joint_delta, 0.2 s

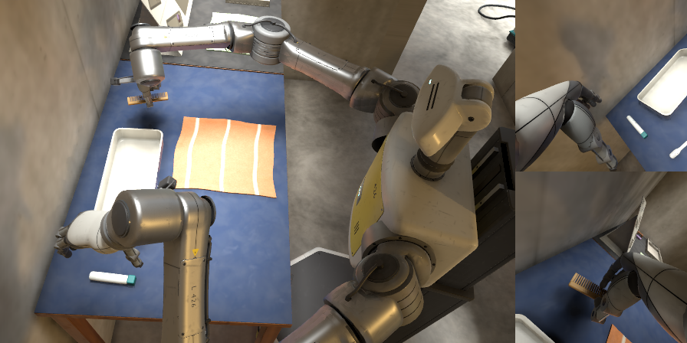R joints 83 41 -67 59 -129 99 -85, 783 -254 94, 0 0 -100, 42 -91 0, 11, tips 17 31 122, 18 69 123, 7 48 69, -11 45 61. L joints 57 60 -16 124 66 -111 54, 603 304 280, 0 0 -100, -100 0 0, 104, tips 9 10 133, 25 -112 135, 6 -113 135, -11 -113 131. Torso joints 603. Base. Camera 327 561 980, 6 -59 -80, -96 -24 10

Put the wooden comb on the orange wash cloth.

R490571502630524478454489t501508498i501494498m500500500r500500500 B500500500
